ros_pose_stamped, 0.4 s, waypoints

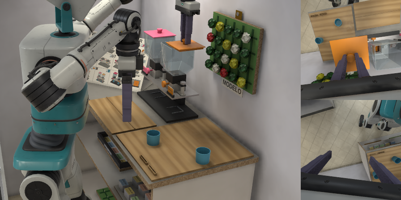R 301 -345 381, 0 0 -100, 0 100 0, 128. L 531 242 422, 0 -1 -100, -38 93 -1, 26. Base. Camera 329 -1488 908, 3 91 -40, 100 -3 2
right_pose: {position: {x: 0.3009, y: -0.3451, z: 0.3806}, orientation: {x: 0.000, y: 1.000, z: 0.000, w: 0.000}}
right_gripper: {position: 0.1280}
left_pose: {position: {x: 0.5313, y: 0.2422, z: 0.4220}, orientation: {x: -0.192, y: 0.981, z: -0.005, w: 0.001}}
left_gripper: {position: 0.0264}
base: {forward: 0.0000, left: 0.0000, turn_left: 0.000}

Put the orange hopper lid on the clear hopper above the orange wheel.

right_pose: {position: {x: 0.3009, y: -0.3452, z: 0.3803}, orientation: {x: 0.000, y: 1.000, z: 0.000, w: 0.000}}
left_pose: {position: {x: 0.5182, y: 0.3663, z: 0.4152}, orientation: {x: -0.193, y: 0.981, z: -0.002, w: 0.001}}
left_gripper: {position: 0.0000}
